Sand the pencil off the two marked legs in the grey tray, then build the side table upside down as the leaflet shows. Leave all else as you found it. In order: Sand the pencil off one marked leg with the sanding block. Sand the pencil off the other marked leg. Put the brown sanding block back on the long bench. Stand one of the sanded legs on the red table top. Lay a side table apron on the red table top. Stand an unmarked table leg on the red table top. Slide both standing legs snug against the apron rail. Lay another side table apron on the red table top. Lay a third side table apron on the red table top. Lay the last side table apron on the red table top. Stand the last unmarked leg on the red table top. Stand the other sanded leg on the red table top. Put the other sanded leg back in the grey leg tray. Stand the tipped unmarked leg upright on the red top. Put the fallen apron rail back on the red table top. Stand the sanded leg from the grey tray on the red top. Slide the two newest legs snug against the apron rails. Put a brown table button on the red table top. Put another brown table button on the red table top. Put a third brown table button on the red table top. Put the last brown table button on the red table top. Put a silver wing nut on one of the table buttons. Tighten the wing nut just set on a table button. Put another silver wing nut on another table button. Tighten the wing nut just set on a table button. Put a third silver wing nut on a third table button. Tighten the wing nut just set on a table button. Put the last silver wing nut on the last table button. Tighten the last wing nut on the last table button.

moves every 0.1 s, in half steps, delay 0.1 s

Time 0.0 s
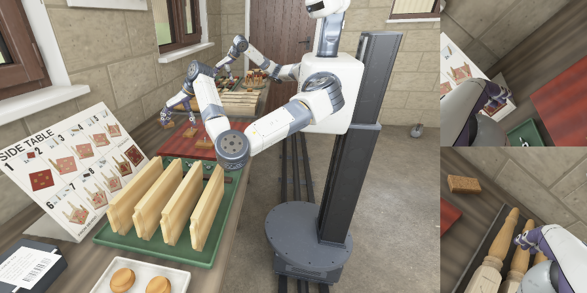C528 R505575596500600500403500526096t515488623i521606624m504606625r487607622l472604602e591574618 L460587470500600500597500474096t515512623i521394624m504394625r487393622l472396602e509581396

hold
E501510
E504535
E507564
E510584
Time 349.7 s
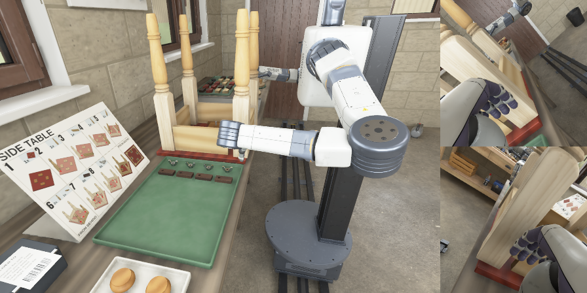C528 R547604567497594465471465411060t515510624i521584625m504584625r487585622l472587609e632577609 L521602434506593538473538411060t515491624i521416626m504416625r487415622l473413610e575556352

R525518490503494508500 L502530526
R510506495
L500502502500500500500
hold
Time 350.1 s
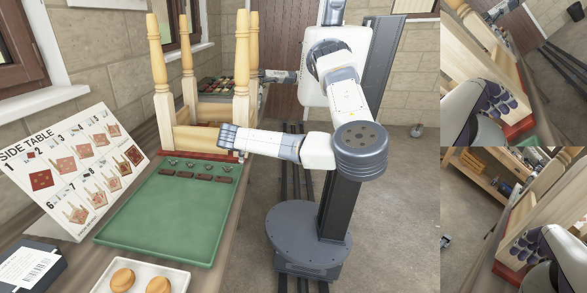C528 R553609564492594467478466409060t515510624i521584625m504584625r487585622l472587609e639578605 L521609440508594533477534409060t515491624i521416626m504416625r487415622l473413610e571559353

L500500500
hold
R498512496 L500512504
R495534490 L501534512
R493546482 L501546520
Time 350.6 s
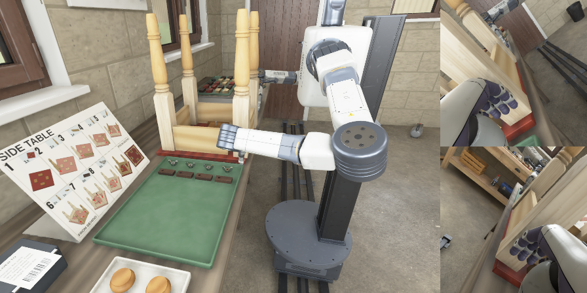C528 R553610564492594467477466409060t515510624i521584625m504584625r487585622l472587609e639578605 L521610440508594533477534409060t515491624i521416626m504416625r487415622l473413610e571559354

R492544476 L504544526
R492530476502502502500 L504530524
R495514482 L503514516500498500500
R497504488 L503504510
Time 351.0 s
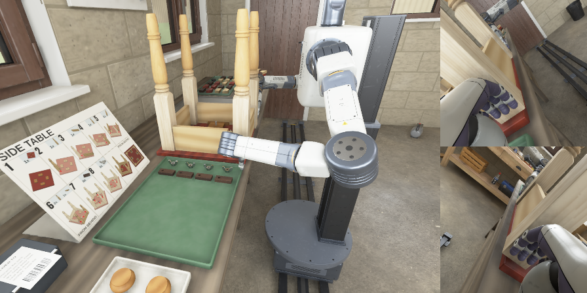C528 R551618560491594467477466409060t515510624i521584625m504584625r487585622l472587609e638582603 L522618445508594533477534409060t515491624i521416626m504416625r487415622l473413610e570566357

R499500492 L503500508
R498500494 L502500506
R498500494 L500500506
hold
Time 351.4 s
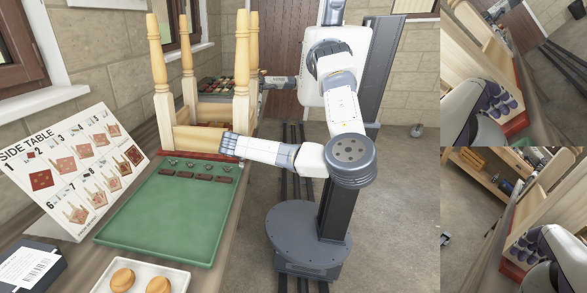C528 R551618558491594467477466409059t515510624i521584625m504583625r487585622l472587609e638583602 L522618446508594533478534409059t515491624i521416626m504417625r487415622l473413610e570567357

Rm500502500 Lm501498501
Lm501497501
hold
Rm500503501 Lm500496500
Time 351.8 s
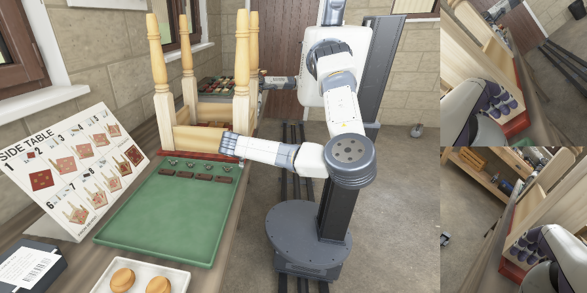C528 R551618558491594467477466409059t515510624i521584625m504583625r487585622l472587609e638583602 L522618446508594534478535409060t515491624i521416626m504417626r487415622l473413610e570568357

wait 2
R500500496m501503500 L502500502m500496500
R500500494m501504500 L502500504
R499500492 L502500506m500495500
L503502508
R498502494m500506500 L500502506
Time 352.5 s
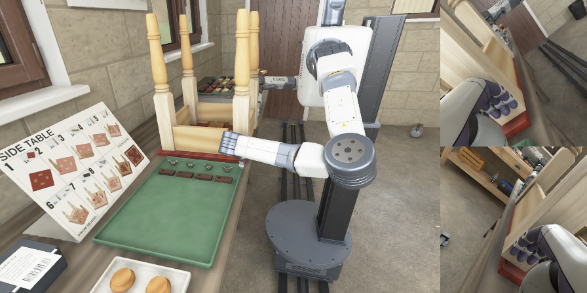C528 R551618558491594467477466409058t515510624i521584625m504581625r487585622l472587609e638583602 L522618447508594534478535409059t515491624i521416626m504419625r487415622l473413610e570568358

R494502496m500508500 L498502506m500492501
R490502497m500509500 L494502506
R488502499m499510500 L492502507m499490501
R486502499m499511500 L490502507
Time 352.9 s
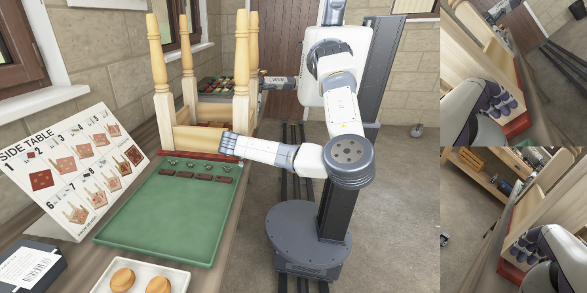C528 R550618558491594467477465409058t515510624i521584625m505580625r487585622l472587609e637583602 L522618447508594534478535409058t515491624i521416626m505420625r487415622l473413610e570568358

R484502499m498512500 L488502507m499489500
R482502499 L488502507m498488500
R484502499m497513500 L489502509
R488500497 Lm498487500
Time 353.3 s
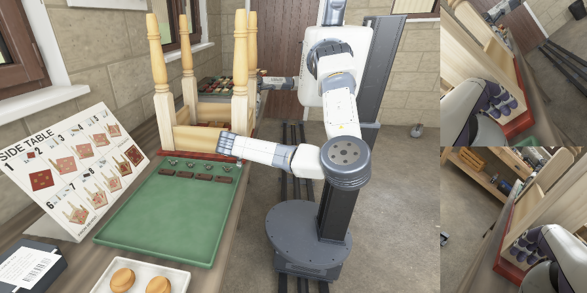C528 R548618558491594467477465409058t515510624i521584625m505581625r487585622l472587609e635584602 L520618447508594534477535409058t515491624i521416626m505419625r487415622l473413610e569570359

R492500497m497514500 L494502506m497486500
hold
Rm497515500 Lm497485500
Rm498515500 Lm498485500
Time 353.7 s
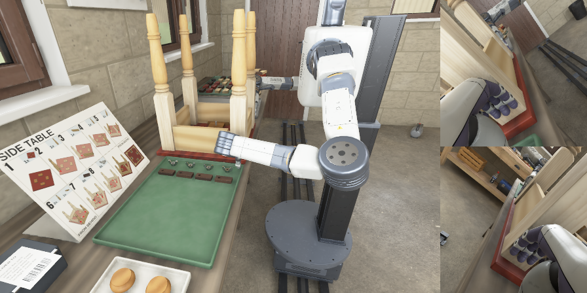C528 R547618559491594467477466409058t515510624i521584625m504581625r487585622l472587609e633584602 L519618447508594534478535409059t515491624i521416626m504418625r487415622l473413610e568570359

Rm498516500 L500500506
Lm499485500
Rm499517500 Lm499484500
Rm500517500 Lm500484500
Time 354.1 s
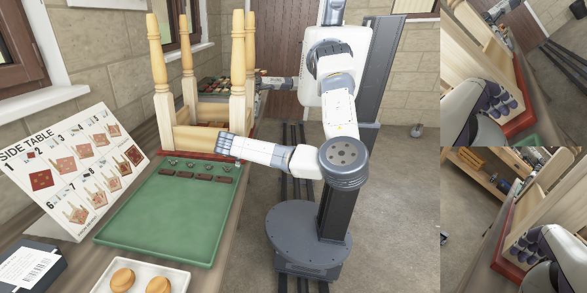C528 R546618559491594467477466409059t515510624i521584625m503582625r487585622l472587609e633584602 L519618447508594534478535409059t515491624i521416626m503418625r487415622l473413610e568570359

hold
R498500494m501518500 L500500506m500483500
R494500494 L499500508m500483499
R492500495 L495500508m500483499
R488500495m500518499 L493500509m500483499
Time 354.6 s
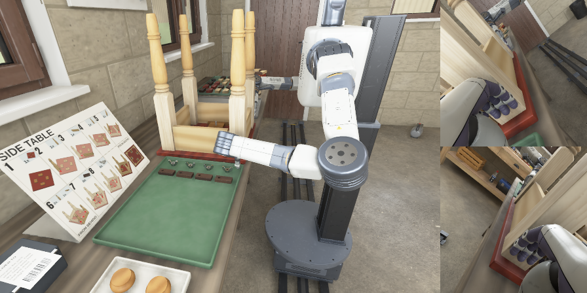C528 R546618559491594467476466409059t515510624i521584625m504583626r487585622l472587609e633584602 L518618447508594534478535409060t515491624i521416626m504417625r487415622l473413610e568571360

R488500495 L491500511
R488500495 L491498511
R488500495 L491498511
R488500495m498518499 L493500511
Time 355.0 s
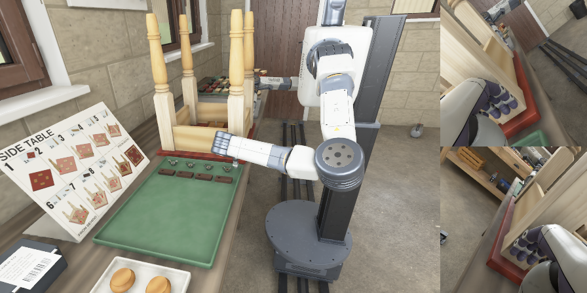C528 R544618559491594467477466409059t515510624i521584625m505583626r487585622l472587609e631585602 L516618448508594534478535409060t515491624i521416626m505417625r487415622l473413610e567572361

R490500495 L495500510m498483499
R492500495m497519499 L497500508
L499498508m498482499
L499498508
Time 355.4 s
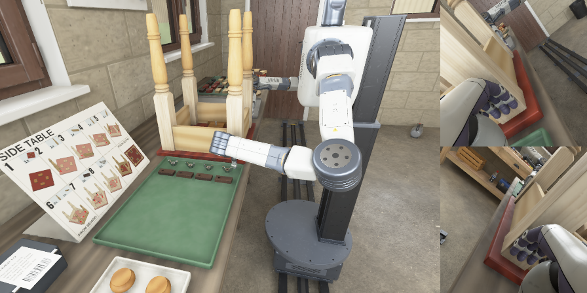C528 R543618560491594467477466409060t515510624i521584625m505583626r487585622l472587609e630585602 L515618448508594534478535409060t515491624i521416626m505416625r487415622l473413610e566573361

L498498506m497482499
R498498498m498519498 L498498502
R500498504 L498498496
R503498510 L497498490
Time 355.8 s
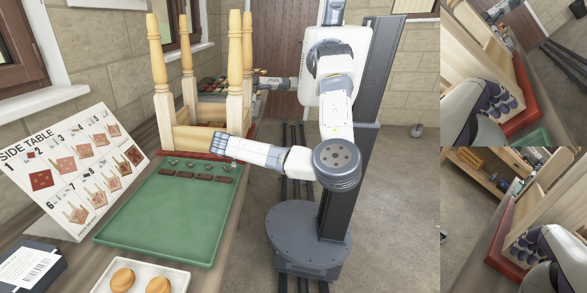C528 R543618560491594467477466409061t515510624i521584625m504586626r487585622l472587609e630585602 L515618448508594533477534409061t515491624i521416626m504414625r487415622l473413610e566573361

R503498510 L497498488
R502498506m499511499 Lm499491500
Rm500506500 Lm500496500
Rm500502500 Lm500500501
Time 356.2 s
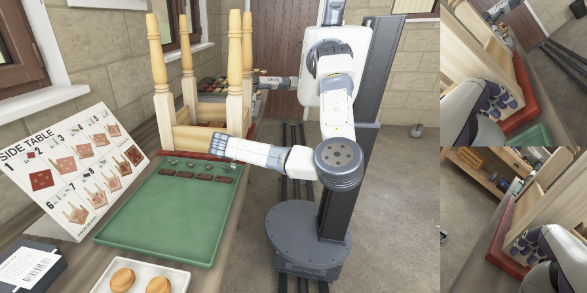C528 R544618562491594467477466409066t515509624i521584625m502596625r487585622l472587609e630585603 L515618446508594533478534409066t515491624i521416626m502405626r487415622l473413610e566571361

Rm501499501 Lm501502500
Rm501497501 Lm501504500
Rm501495501 Lm501506500
Rm501493500 Lm501508500
R503484514m501492500 L497484488m501507500
R506462532 L492464472m501505500
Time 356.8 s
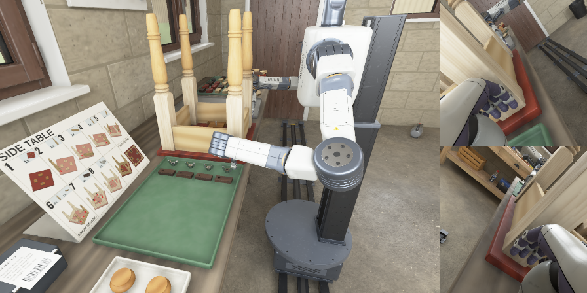C528 R544618562491594467477466409063t515509624i521584625m504590626r487585622l472587609e630585603 L515618446508594533478534409062t515491624i521416626m504412626r487415622l473413610e566571361

R493446547504502494500m500496500 L483444457494498494500e488448477
R471442552507506487500 L475436454489494485500e475442480
R435452546513510483500 L456442447483488479500
R408470534517512479500 L436460440478484477500
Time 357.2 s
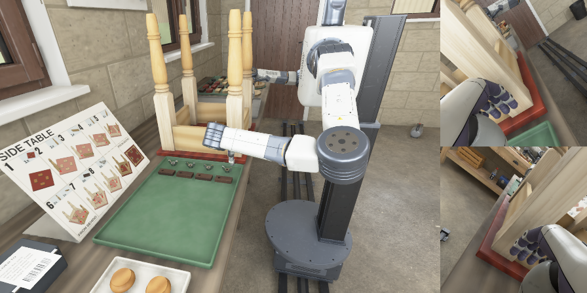C528 R541608571495595470473470408060t515509624i521584625m504585626r487585622l472587609e628579608 L511607438513595529482531407061t515491624i521416626m504415626r487415622l473413610e564563357

R393476523523512478500 L426486437477480484500
R393476517525512480500 L424512439479478489500
R411476516523510484500 L438526448483480493500
R435480516517508489500 L455528463488486497500
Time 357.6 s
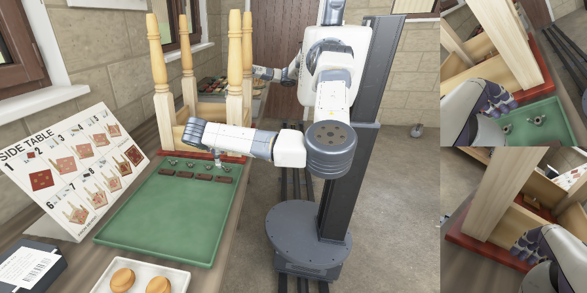C528 R522603576507598484463488408060t515509624i521584625m504585626r487585622l472587609e606577611 L498606426520596518497519402061t515491624i521416626m504415626r487415622l473413610e557560358

R465488512510504495500 L477520482492492501500
R484494507504502500500
R498500502
hold
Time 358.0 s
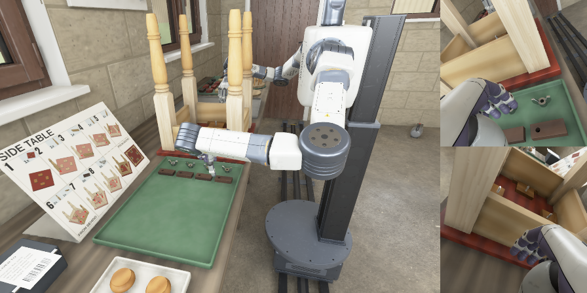C528 R515601578511599490460495408060t515509624i521584625m504585626r487585622l472587609e595576610 L493609422519597514503514401061t515491624i521416626m504415626r487415622l473413610e555562359

L500500498
Le500492496
L500500500e493476492
Le489462489
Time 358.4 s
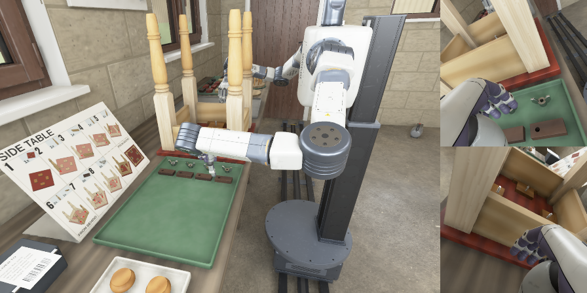C528 R515601578510599490460495408060t515509624i521584625m504585626r487585622l472587609e595576610 L493609422519597514503514401061t515491624i521416626m504415626r487415622l473413610e555561359

Le487456489
Le487454489
Le489458491
Le488464495
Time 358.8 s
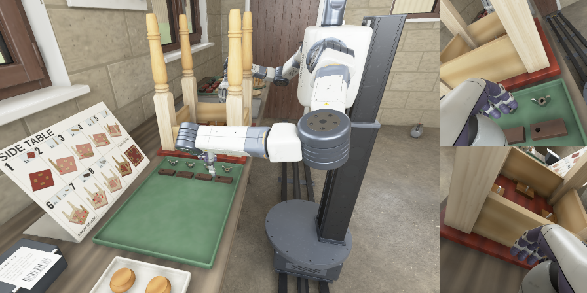C528 R515601578510599490460495408060t515509624i521584625m504585626r487585622l472587609e595576610 L493609422519597514502514401061t515491624i521416626m504415626r487415622l473413610e553553357

Le488468497
hold
Le494484498
hold
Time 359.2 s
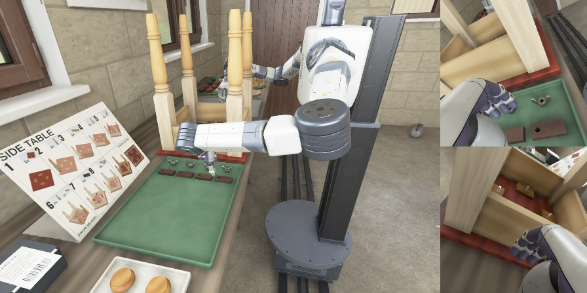C528 R515601578510599490460495408060t515509624i521584625m504585626r487585622l472587609e595576610 L493609422519597514502514401061t515491624i521416626m504415626r487415622l473413610e551547356

hold
hold
hold
R500492500e500492500 L500492500e500496500
R500480500e500478500 L500480500e500482500
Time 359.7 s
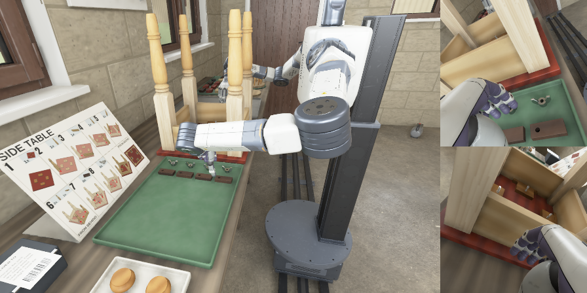C528 R515601578510599490460495408060t515509624i521584625m504585626r487585622l472587609e595576610 L493609422519597514502514401061t515491624i521416626m504415626r487415622l473413610e551546356

R500462500e498462500 L500462500e500464500
R500448500e498452500 L500448500e500452500
R500440500e498448502 L500440500e500446500
R500444500e498450502 L500444500e500448500
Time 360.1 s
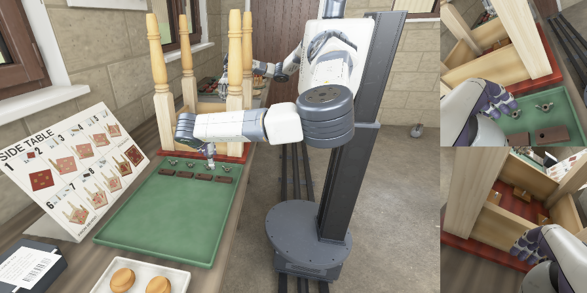C528 R515593578510599490460495408060t515509624i521584625m504585626r487585622l472587609e595570610 L493601422519597514502514401061t515491624i521416626m504415626r487415622l473413610e551540356

R500452500e500454500 L500452500e500454500
R500456500e500454500 L500456500e500456500
R500456500e500454500 L500456500e498456500
R500458500e500456500 L500458500e498456500
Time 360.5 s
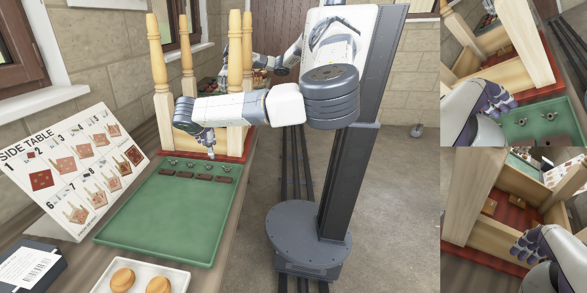C528 R515584578510599490460495408060t515509624i521584625m504585626r487585622l472587609e595561611 L493591422519597514502514401061t515491624i521416626m504415626r487415622l473413610e551531355

R500466500e502460498 L500466500e498460502
R500482500e502472498 L500482500e498474502
hold
hold
